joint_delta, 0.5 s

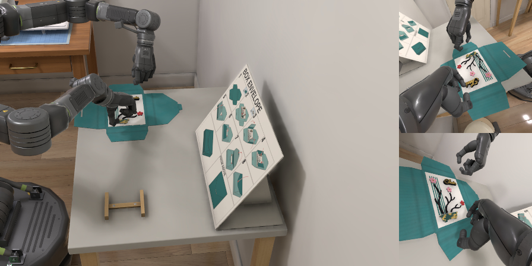R joints 108 31 -105 108 -119 45 -140, 526 -10 40, 14 -3 -99, 64 77 7, 20, tips 17 22 107, 17 72 108, 6 43 74, -10 40 66, -21 39 60. L joints 92 40 -77 71 113 -85 -43, 546 196 59, -29 6 -95, -19 97 12, 7, tips 17 -31 106, 18 -63 107, 6 -43 74, -10 -40 66, -22 -40 60. Torso joints 173. Base. Camera 704 -1262 1042, 5 76 -64, 100 -3 4

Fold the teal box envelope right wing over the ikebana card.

R489598445524522393332501t500500500i500500500m500500500r500500500l500500500 L497348469340476455491501t500500500i500500500m500500500r500500499l500500500 B500500500
